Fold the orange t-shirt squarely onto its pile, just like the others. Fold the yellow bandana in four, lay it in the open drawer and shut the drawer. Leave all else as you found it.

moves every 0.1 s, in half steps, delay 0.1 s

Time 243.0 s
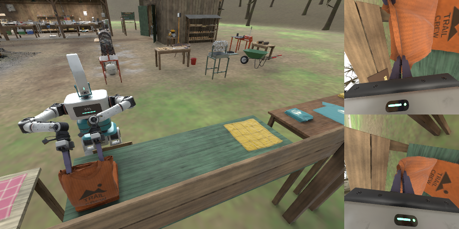C534 R363693383533566432471575560007e269662447 L401695401532566432471575560005e424650508

R486524529 L489526529
R488526531503502500500 L490528527
R486528529503502500500 L488528526503502500500
R486528529e486502499 L488528526
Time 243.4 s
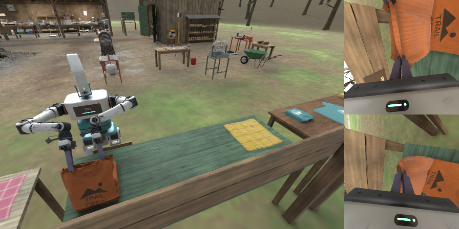C534 R360699390532567433472574561007e265664447 L399701408531567432471574560005e427652510

R489528529502502501500 L488528526
R490528527 L488528526500502500500
R489528525502502501500 L491528523
R490524520 L493524517
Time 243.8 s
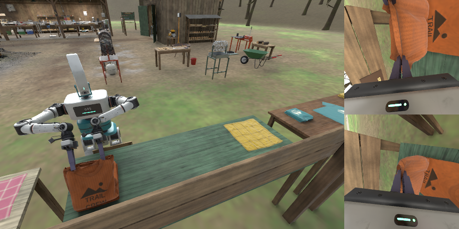C534 R358705396530568433473574562007e262665447 L396707413530567432472574561005e430653511

R492516514 L495518514503502500500
R496510509 L497510508
R499506504
L500502500
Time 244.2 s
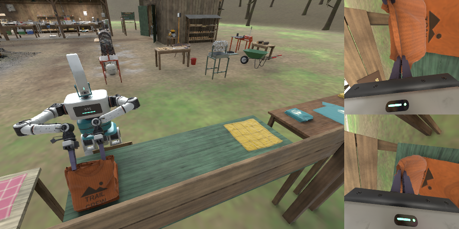C534 R356708399530568433473573562007e261666446 L395711416529568433473573562005e430654512

hold
hold
hold
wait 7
R498502503 L499502504
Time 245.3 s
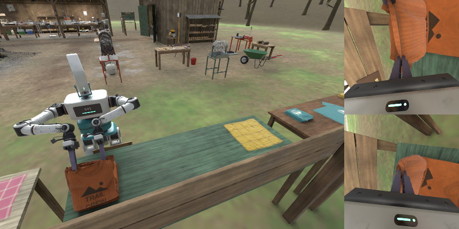C534 R356708399530568433473573562007e261666446 L395711416529568433473573562005e430654511

R496506509 L497506508e500496503
R494514515500502500500 L494514515498500499500e502496504
R490522520 L490520520
R487526525 L489526525
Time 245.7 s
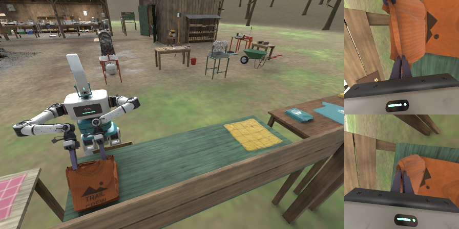C534 R355711402529568433473573562007e260668446 L394714419530567432473574562005e430654512

R486528529 L489530529500502500500
R488530531500502500500 L489530529
R488532531 L487530528
R486530529500502500500 L487530528
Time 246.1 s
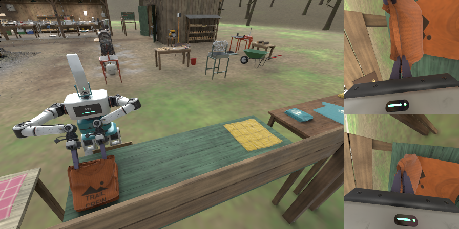C534 R352718409529568432473574562007e258671446 L391720425529567432473574562005e432657512

R486530529 L487530528
R488532531500502500500e496510499 L490530527498502499500
R488532531e500508500 L490530527
R488532531498502499500 L490530527
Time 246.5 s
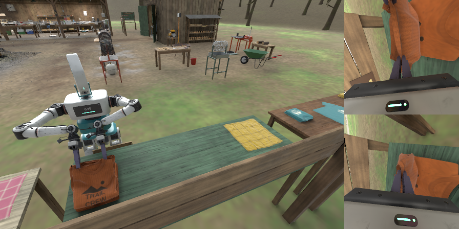C534 R349725415528568432474574563007e257673446 L388727431529567431474575561005e433660512

R487532528 L488530526
R487532528 L487530525498502499500
R489532529 L487532528
R488532531497502500500 L488530526498502499500
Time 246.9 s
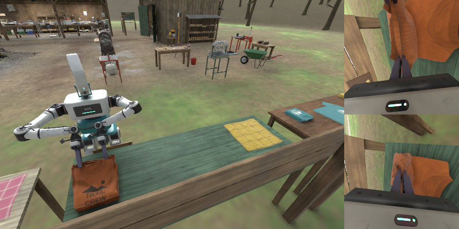C534 R347732422528567431475574562007e256678446 L386734437528566430475575561005e432664511

R486530529 L489530525e498514493
R489532529 L489530525498502499500e492512491
R487532528498502499500 L488532526
R487532528 L489532525498500499500
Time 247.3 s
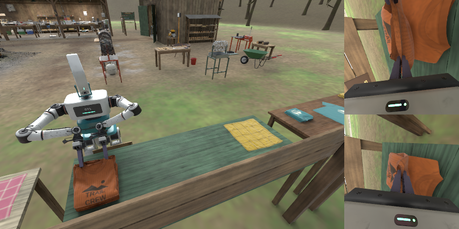C534 R344739428528565430476576561007e257683446 L383741443528565429476576560005e431667509

R490534527498500499500 L491530523498500499500
R489536525e506518502 L491532523498502499500
R489536525498500499500 L492534521
R491536523 L492534521498500499500
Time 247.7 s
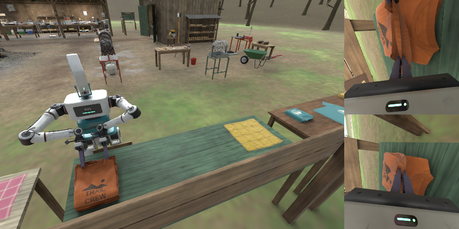C534 R341747434528564429477577560007e258687446 L381748448528564428476577560005e430673507

R490538520497500500500 L490534520
R491534518 L493530517498500499500
R493530517 L495528514498500499500
R495520511 L496520509
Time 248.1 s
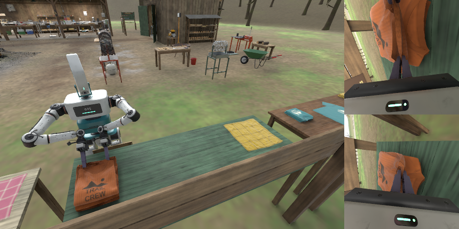C534 R339755438528563428477577559007e259693447 L379755452528563428477578558005e428679505

R496512505 L498510506
R499506502 L499504504
L499502502
hold
